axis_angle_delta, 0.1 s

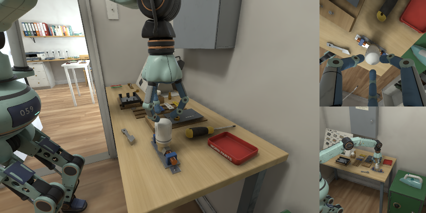R 621 -221 127, 0 -1 -100, 42 -91 0, 40, tips 0 -31 144, 23 13 143, -23 13 143. Camera 622 -576 296, -2 92 -38, 100 1 -3

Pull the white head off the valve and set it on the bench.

position: 0.1 0.1 -2.7; rotation: -0.11 -0.95 0.28 0.1; gripper: 6.3; thumb: 0.0 -0.9 0.2; index: 1.1 0.6 0.3; middle: -1.1 0.6 0.3
